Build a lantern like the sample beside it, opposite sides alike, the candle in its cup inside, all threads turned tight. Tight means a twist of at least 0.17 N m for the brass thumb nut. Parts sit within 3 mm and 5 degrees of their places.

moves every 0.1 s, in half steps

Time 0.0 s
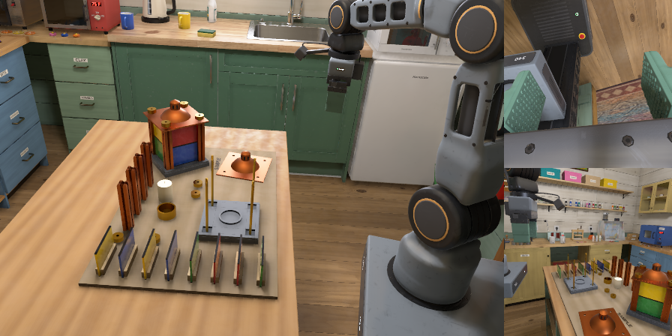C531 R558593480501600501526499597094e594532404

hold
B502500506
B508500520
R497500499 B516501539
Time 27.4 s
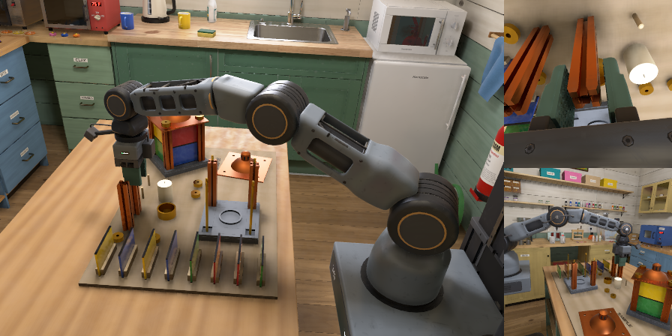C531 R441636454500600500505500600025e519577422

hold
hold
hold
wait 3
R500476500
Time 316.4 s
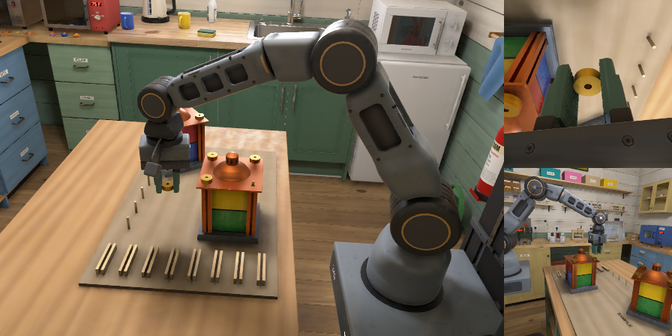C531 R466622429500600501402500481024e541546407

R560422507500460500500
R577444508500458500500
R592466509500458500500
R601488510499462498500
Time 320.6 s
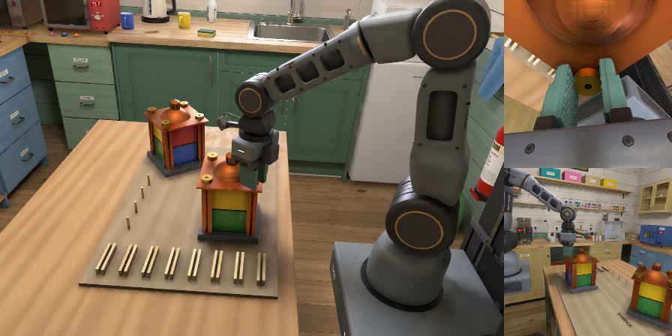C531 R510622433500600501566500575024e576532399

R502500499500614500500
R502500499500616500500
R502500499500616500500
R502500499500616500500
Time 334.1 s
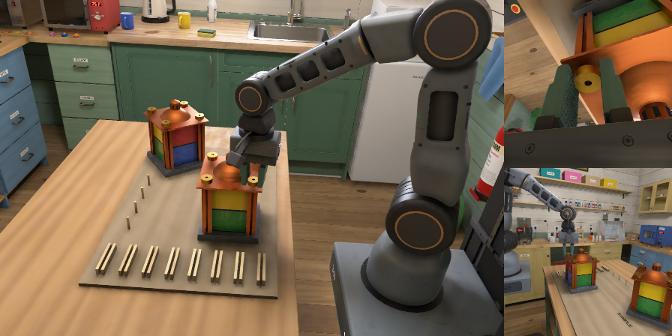C531 R510622433500600501402500520024e576532399

R501500502500614500500
R503500501500614500500
R502500499500616500500
R502500499500616500500
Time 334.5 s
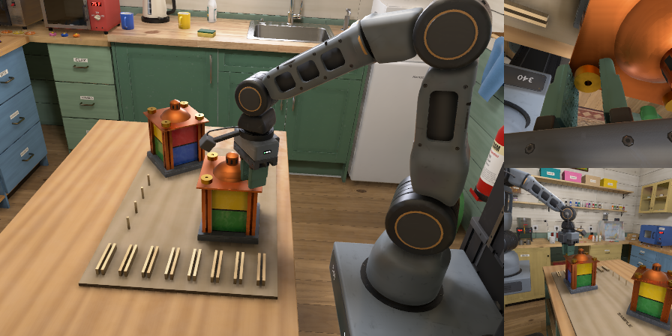C531 R510622433500600501463499593024e576532399

R502500499500616500500
R502500499500616500500
R502500499500616500500
R502500499500616500500
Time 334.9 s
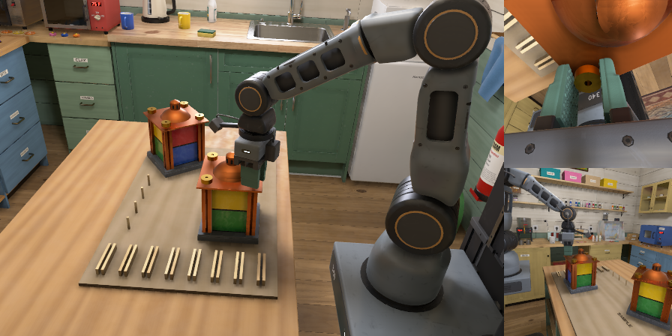C531 R510622433500600501548499588024e576532399

R502500499500616500500
R502500499500614500500
R502500499498614501500
R502500499498618501500
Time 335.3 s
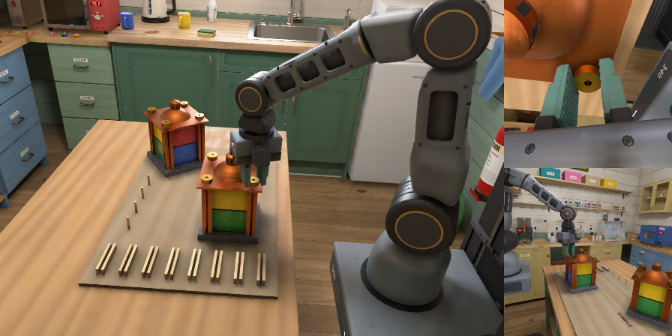C531 R510622434500600501598500519024e576532399

R502500499500616500500
R502500499500614500500
R502500499500614500500
R500500500500614500500
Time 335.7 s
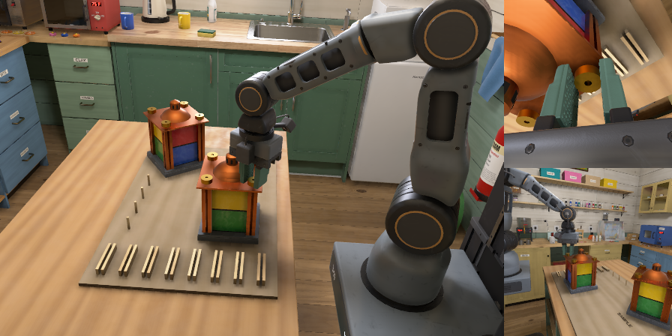C531 R510622434500600501577501436024e576532399

R500500500500616500500
R500500500500616500500
R500500500500616500500
R500500500500588500500
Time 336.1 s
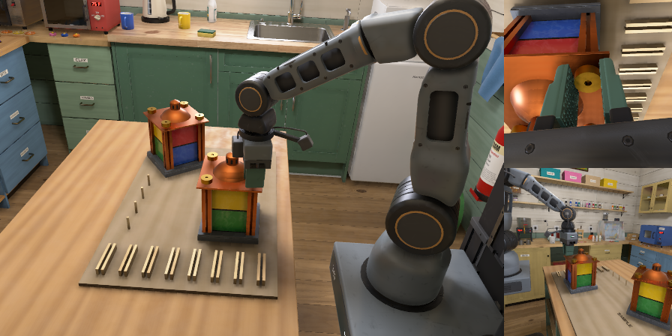C531 R510622433500600501500501400024e576532399

R500500500500544500500
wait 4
R500502500
hold
hold
R500502500500500500510
R500502500500500500504
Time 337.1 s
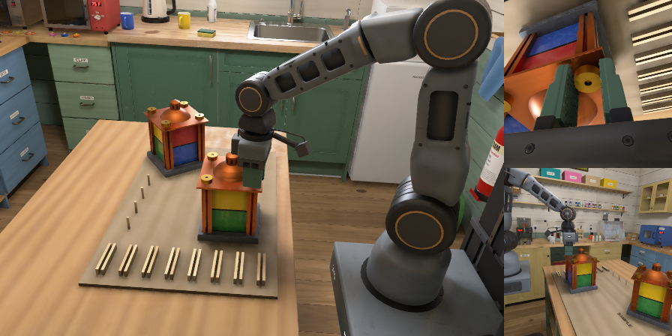C531 R510622433500600501481501402024e576532399

hold
hold
R500500500500474500500
R500500500500426500500
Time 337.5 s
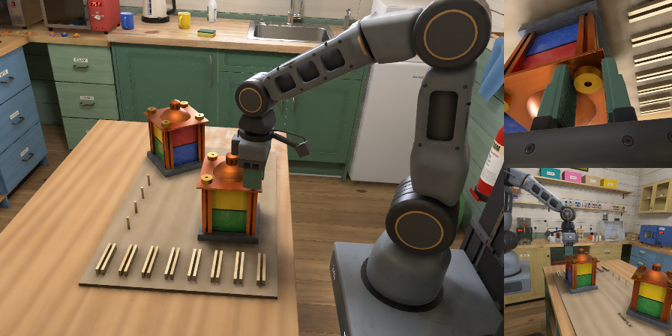C531 R510622433500600501489501401028e576532399

R500500500500394500500
R500500500500386500500
R500500500500384500500
R500500500500384500500
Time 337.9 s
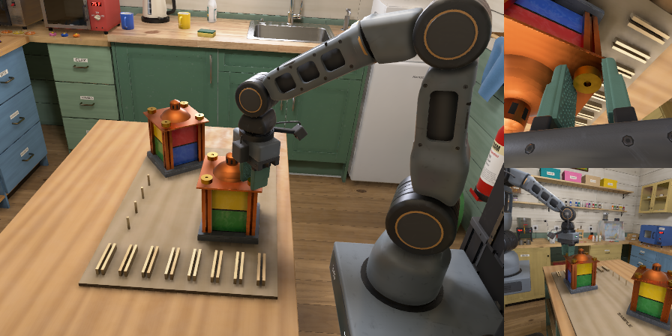C531 R510622433500600501566501425028e576532399

R500500500500384500500
R500500500500384500500
R500500500500386500500
R500500500500384500500
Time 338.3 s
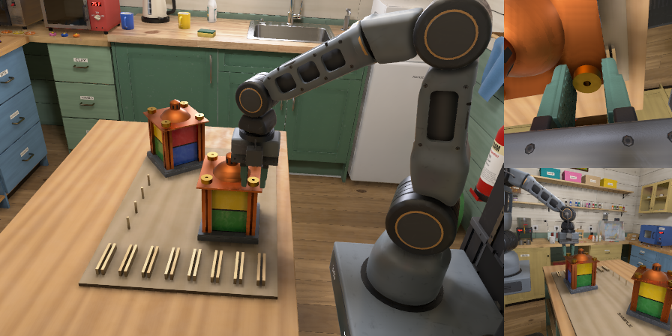C531 R510622433500600501600500503028e576532399

R500500500500384500500
R500500500500386500500
R500500500500386500500
R500500500500384500500
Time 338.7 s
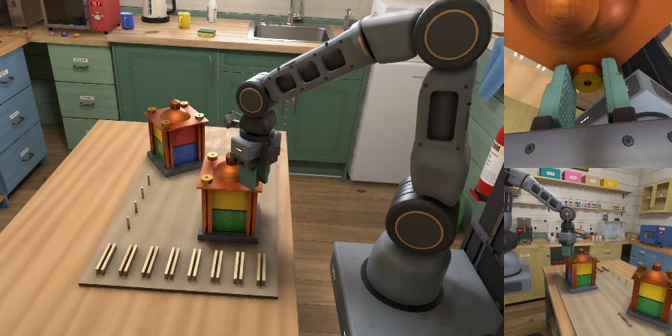C531 R510622433499600501561500579028e576532399

R500500500500384500500
R498500501500386500500
R498500501502386499500
R500500500502384499500
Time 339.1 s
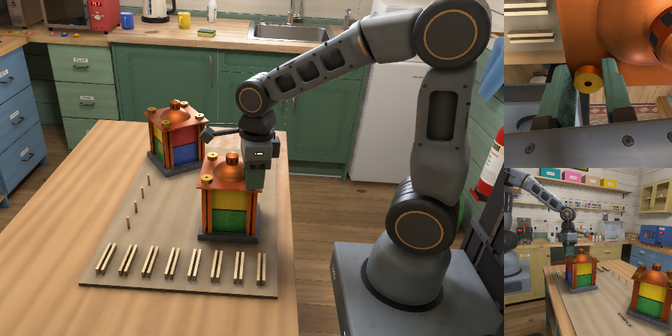C531 R510622433500600501478499597028e576532399

R502500499500384500500
R501500502500384500500
R501500502500386500500
R500500500500384500500
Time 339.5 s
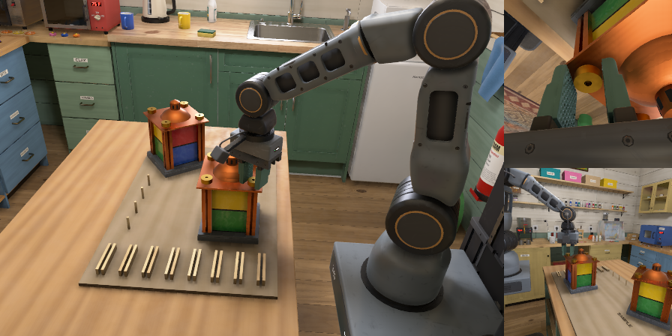C531 R510622434500600501411499545028e576532399

R499500498500386500500
R500500500500384500500
R500500500500386500500
R500500500500384500500
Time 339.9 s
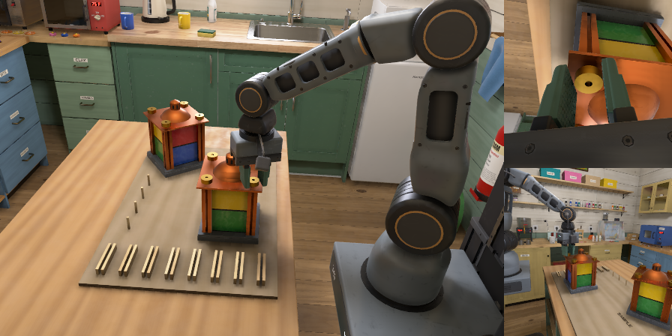C531 R510622433500600501408500460028e576532399

R500500500500410500472
R500500500500456500500
hold
hold
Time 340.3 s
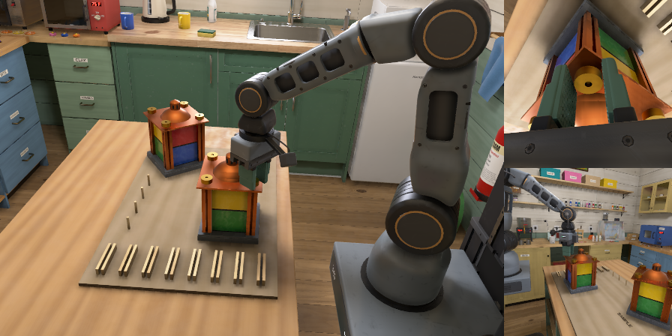C531 R510622433500600501432500426028e576532399

hold
hold
R500500500500526500500
R500500500500574500500
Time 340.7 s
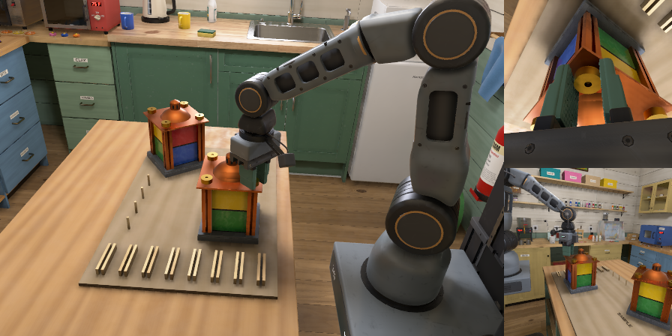C531 R510622433500600500426500432024e576532399

R500502500500604500500
R500500500500614500500
R500500500500616500500
R501500502500614500500
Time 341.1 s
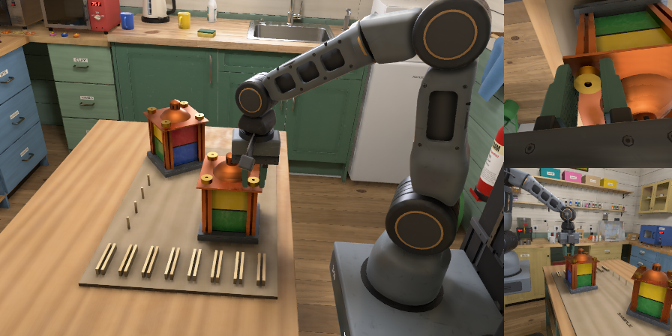C531 R510622433500600501400500509024e576532399

R501502502500614500500
R501502502500616500500
R503502501500618500500
R502500499500616500500
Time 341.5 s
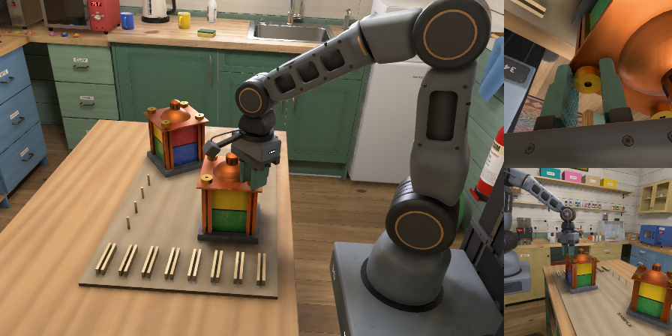C531 R510622433499600501443499582024e576532399

R502500499500616500500
R502500499500614500500
R502500499500616500500
R502502499500616500500
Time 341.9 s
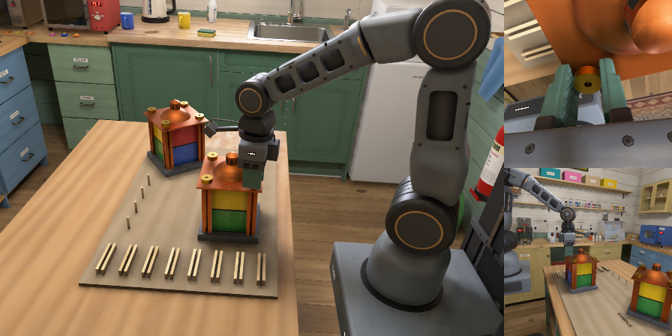C531 R510622433499600501527499596024e576532399

R502502499500616500500
R502502499498616501500
R502502499498616501500
R502500499498616501500
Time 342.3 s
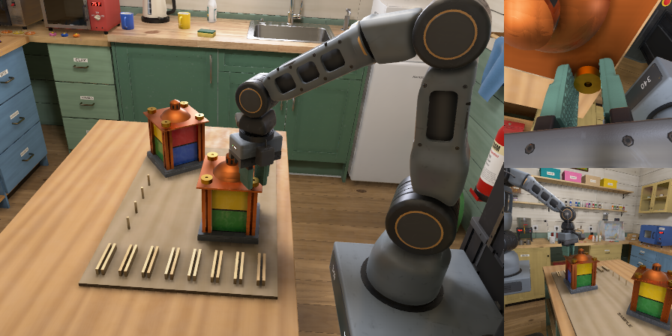C531 R510622434499600501592500540024e576532399

R502500499500616500500
R502500499500616500500
R502500499498616501500
R500500500498614501500
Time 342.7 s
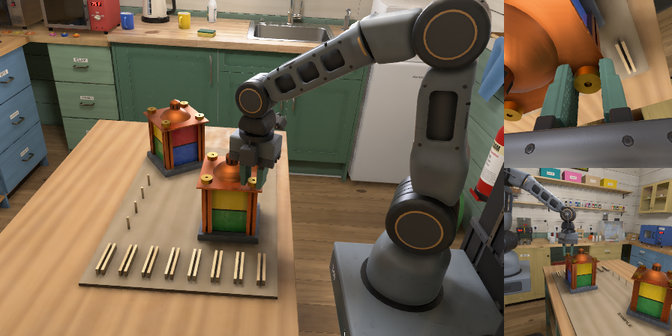C531 R510622433500600501589501455024e576532399

R500500500500616500500
R500500500500616500500
R500500500500616500500
R500500500500614500500
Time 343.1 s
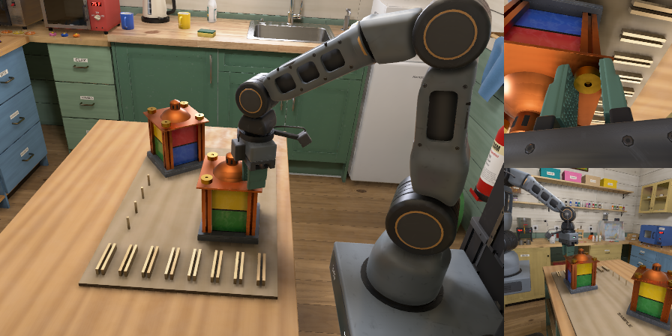C531 R510622433500600501522501402024e576532399

R500500500500590500500
R500500500500544500500
hold
hold
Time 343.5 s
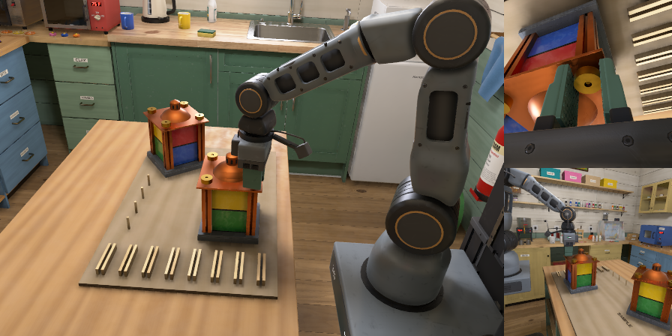C531 R510622433500600501481501402024e576532399

R500500500500500500510
R500500500500500500504
hold
hold
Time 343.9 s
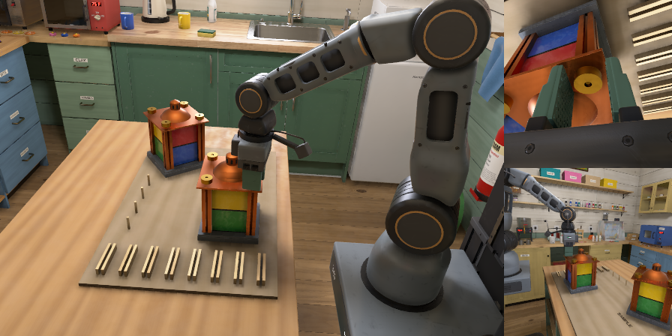C531 R510622433500600501481501402034e576532399

hold
hold
R500500500500492500500
R500498500500450500500
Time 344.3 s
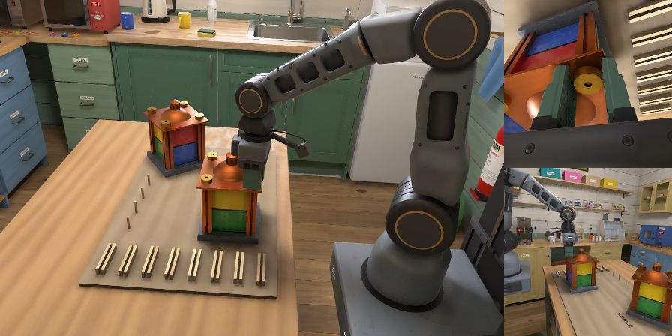C531 R510622433500600501489501401028e576532399

R500498500500408500500
R500498500500390500500
R500498500500384500500
R500498500500384500500
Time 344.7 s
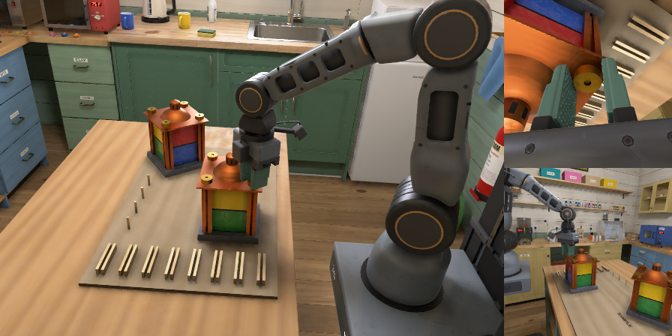C531 R510622433500600501566501425028e576532399

R500500500500386500500
R500500500500382500500
R500500500500384500500
R500500500500386500500
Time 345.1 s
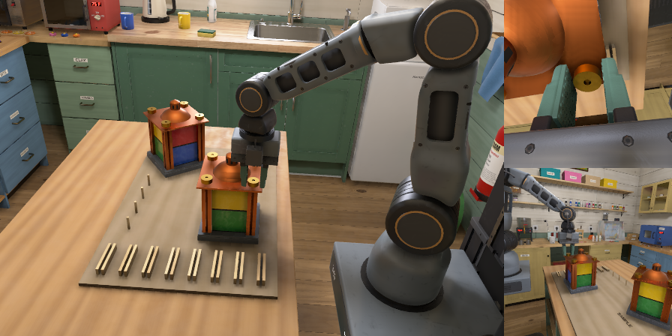C531 R510622433499600501600501503028e576532399

R500500500500384500500
R500500500500384500500
R500500500500384500500
R500500500502384499500
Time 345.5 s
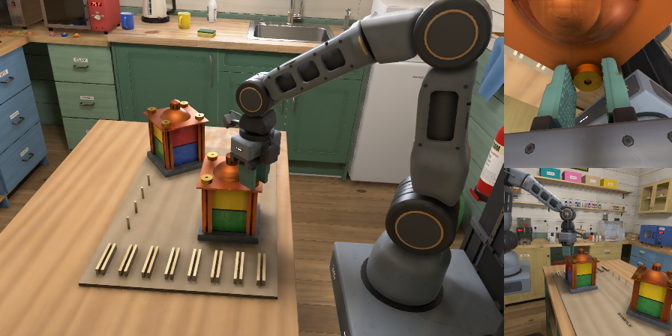C531 R510622433499600501561500579028e576532399

R500500500502386499500
R500500500500384500500
R500500500500384500500
R500500500500386500500
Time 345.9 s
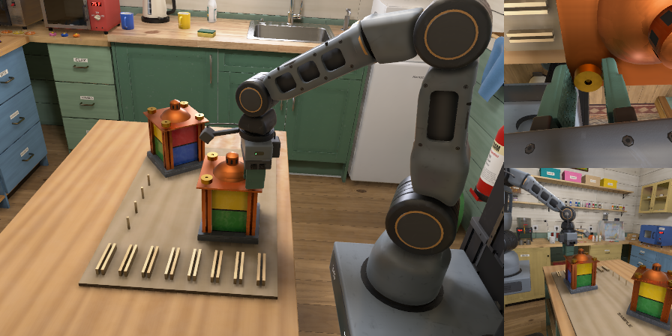C531 R510622433499600501478499598028e576532399

R500500500500386500500
R501500502500384500500
R500500500500384500500
R500500500500384500500
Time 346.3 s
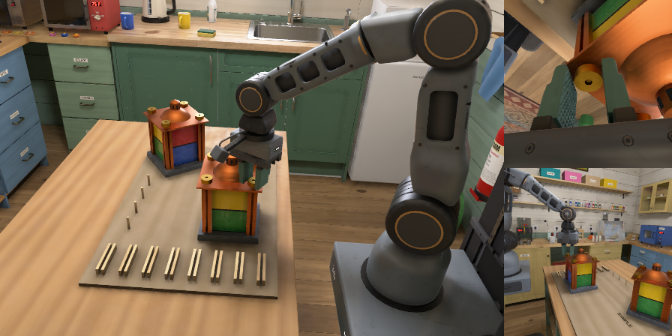C531 R510622433500600500411499545028e576532399

R500500500502382499500
R500502500502384499500
R500504500500384500500
R500504500500384500500
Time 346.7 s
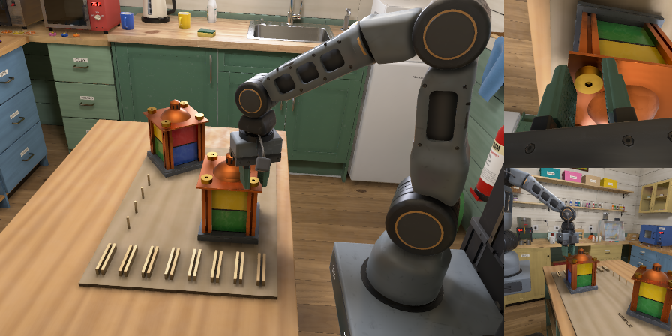C531 R510623433500600501408500460028e576532399

R500502500500394500472
R500502500500432500500
hold
hold
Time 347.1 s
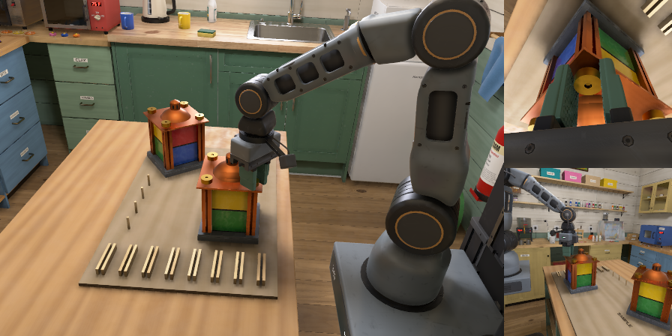C531 R510623433500600501432501427024e576532399

R500500500500508500500
R500500500500548500500
R500500500500590500500
R500500500500608500500
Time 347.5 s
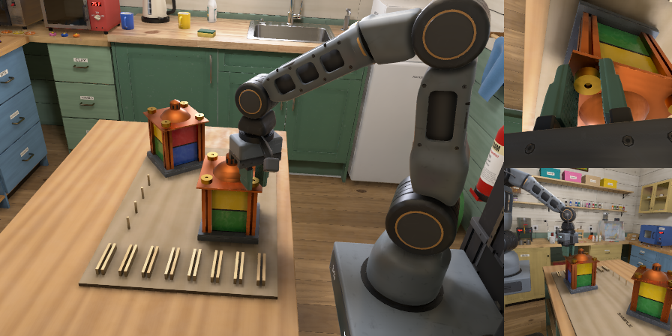C531 R510623433500600501407500464024e576532399

R500500500500612500500
R501500502500612500500
R501500502500610500500
R501500502500612500500
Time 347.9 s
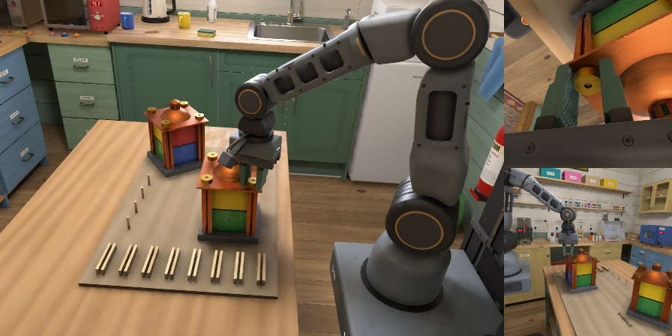C531 R510623433500600501411500546024e576532400

R501500502500608500500
R503500501500578500500
R502500499500548500500
R502500499500536500500
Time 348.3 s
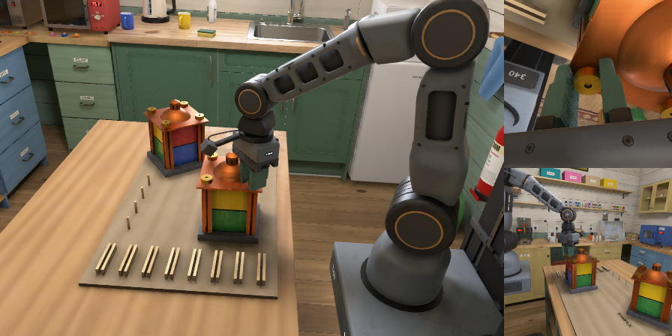C531 R510623433500600501447499585024e576532400

R502500499500532500500
R502500499500532500500
R503500501500530500500
R503500501500530500500
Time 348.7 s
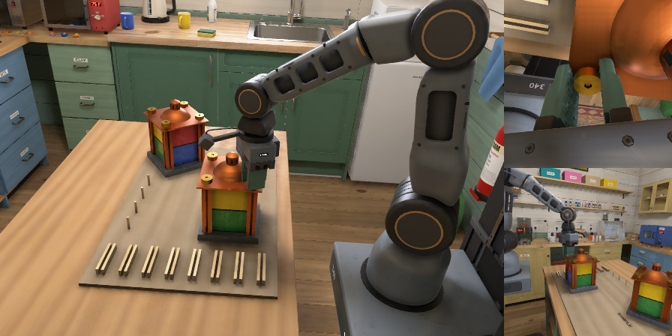C531 R510623433500600501469499595024e576532400

R502500499500532500500
R502500499500532500500
R502500499500532500500
R502500499500532500500
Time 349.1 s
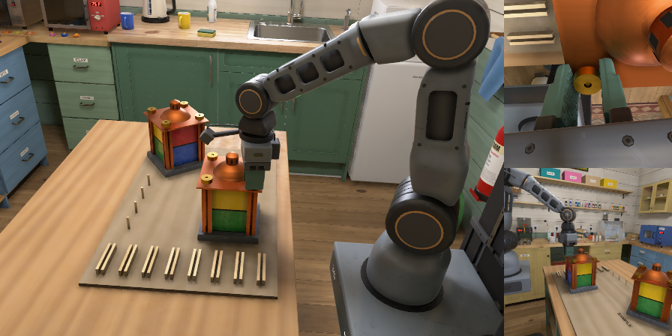C531 R510623433500600501493499600024e576532399

R500500500500530500500
R500500500500518500500
R500500500500506500500
hold
hold
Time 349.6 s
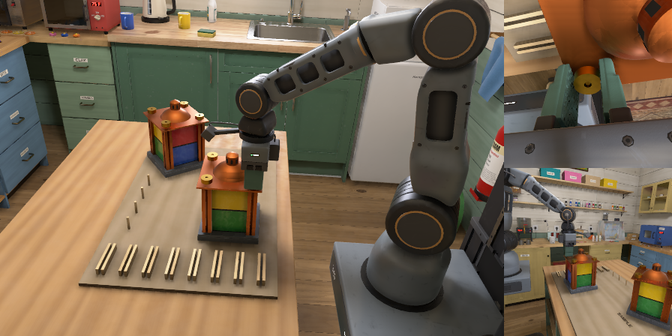C531 R510623433500600501504499600023e576532399

R500500500500516500500
R500500500500532500500
R500500500500538500500
R500500500500536500500
